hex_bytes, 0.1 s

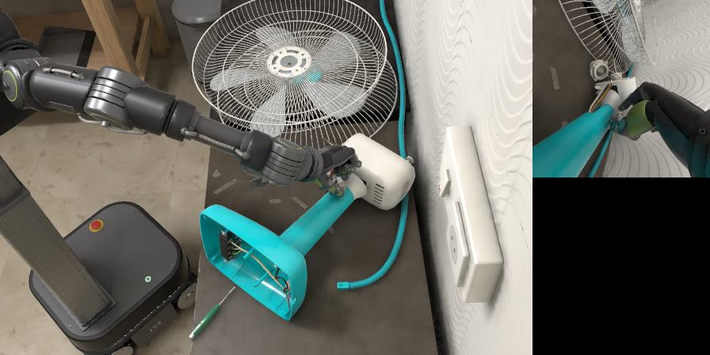R 24 997 734, 42 89 -19, 36 3 93, 14, tips 16 30 113, 18 71 113, 6 50 71, -12 46 63, -26 44 58. Camera 1102, -10 79 60, 99 13 0

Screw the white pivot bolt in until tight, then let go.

8068007FF800800800D2F800800800800800800800800800800800800800800800
